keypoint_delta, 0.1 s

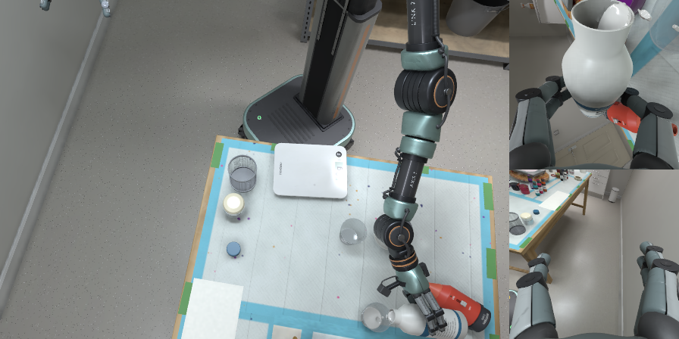R -456 838 780, -7 46 -89, -97 -24 -5, 126, tips 0 -75 146, 12 74 147, -12 74 147. L 406 1034 32, 39 49 -78, -13 87 48, 60, tips 0 40 145, 12 -36 146, -12 -37 147. Camera 1979, 0 93 37, 100 0 0

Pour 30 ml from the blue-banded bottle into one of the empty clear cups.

R501500501500499500500499500 L509486499473502497487532509t500474494i500520496m500519496
